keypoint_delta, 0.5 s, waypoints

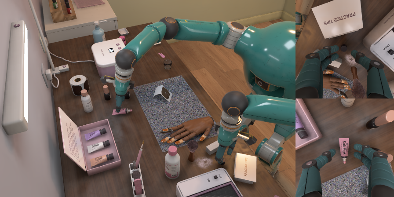R -159 762 826, -22 97 9, 6 -7 100, 45, tips 0 -32 145, 12 30 146, -12 31 147. L 214 769 559, 0 100 -1, -58 -1 -82, 31, tips 0 25 146, 12 -23 146, -12 -23 147. Camera 818, -4 67 74, 100 5 0

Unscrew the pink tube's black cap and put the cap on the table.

R539442506479490478480501487t500500500i500501500m500500500 L525440516469491468491506499t500509500i500490501m500490500
